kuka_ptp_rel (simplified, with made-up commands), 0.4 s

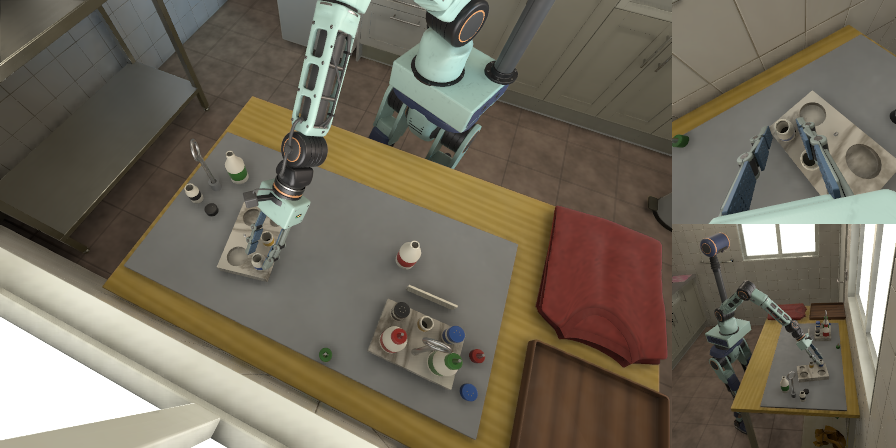R joints 12 47 21 97 -91 12 -99, 721 42 90, 61 4 -79, 7 -100 0, 45. Torso joints 420. Base. Camera 792 343 803, -32 -29 -90, -71 71 2

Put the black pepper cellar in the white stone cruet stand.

PTP_REL {A1 -1.13, A2 -4.10, A3 -2.79, A4 2.29, A5 -1.18, A6 3.19, A7 9.03}
